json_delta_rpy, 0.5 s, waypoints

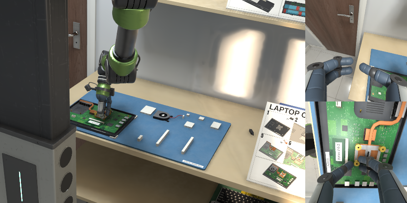R 441 68 897, 5 1 -100, 98 18 5, 11, tips 0 -15 145, 12 13 146, -12 13 146. L 461 372 1151, 71 15 -68, 18 -98 -2, 12, tips 0 15 129, 12 -14 130, -12 -14 131. Base. Camera -997 -737 1854, 82 33 -47, 41 -91 7

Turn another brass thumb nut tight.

{"right": {"position": {"x": -1.1, "y": 0.2, "z": 1.4}, "rotation": {"roll": 0.4, "pitch": 0.1, "yaw": -2.3}, "grip": 0.01, "thumb": {"thumb_x": 0.0, "thumb_y": 5.0, "thumb_z": 0.0}, "index": {"index_x": 0.0, "index_y": -5.0, "index_z": 0.0}, "middle": {"middle_x": 0.0, "middle_y": -5.0, "middle_z": 0.0}}, "left": {"position": {"x": 0.1, "y": -0.3, "z": 0.0}, "thumb": {"thumb_x": 0.0, "thumb_y": -0.7, "thumb_z": -0.2}, "index": {"index_x": 0.0, "index_y": -0.1, "index_z": -0.1}, "middle": {"middle_x": 0.0, "middle_y": 0.6, "middle_z": -0.1}}, "base": {"forward": -0.1, "left": -0.1, "turn_left": 0.0}}
